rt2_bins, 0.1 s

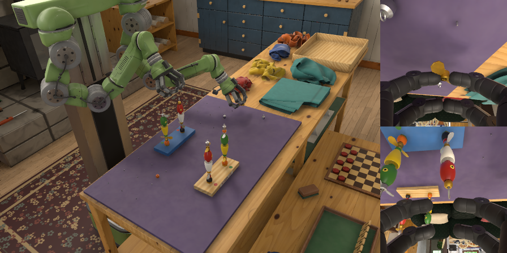R 399 54 1035, 63 -3 -77, 5 100 -1, 23, tips 18 -19 130, 18 19 131, -18 19 130, -18 -19 130. L 551 352 871, 61 14 -78, -22 97 0, 8, tips 18 13 131, 18 -11 131, -18 -7 130, -18 7 130. Base. Camera 1180 -847 1679, -52 64 -57, 81 59 -7

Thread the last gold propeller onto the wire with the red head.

0 139 116 130 128 130 138 208 128 128 128 128 128 128 128 128 128 128 128 128 125 110 139 128 128 122 255 128 128 128 128 128 128 128 128 128 128 128 128 128 128 128
